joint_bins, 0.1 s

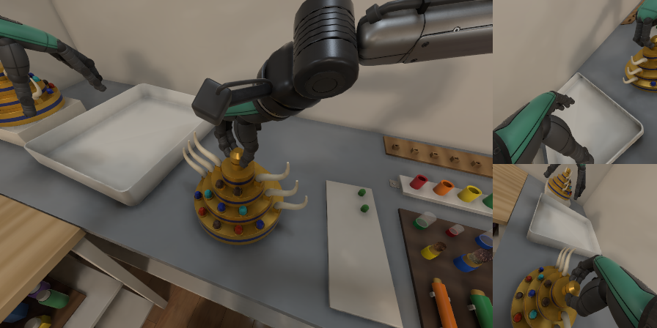R joints 140 40 -110 124 84 -53 55, 463 -6 159, 1 1 -100, 82 58 1, 22, tips 16 29 124, 24 65 124, 6 66 124, -10 40 61, -21 40 56. L joints 126 71 -92 96 107 -71 -12, 562 303 224, 0 0 -100, -79 61 0, 96, tips 15 12 123, 21 -106 124, 4 -106 125, -13 -107 122, -28 -104 102. Torso joints 147. Base. Head -3 31. Camera 200 -5 405, 70 -4 -72, -5 -100 1

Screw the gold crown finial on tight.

129 125 127 129 122 123 144 19 128 128 128 128 128 128 128 128 128 128 128 128 128 128 128 128 128 128 128 128 128 128 255 128 128 128 128 128 128 128 128 128 128 128 128 128 128 128 128 128 128 128 128 128
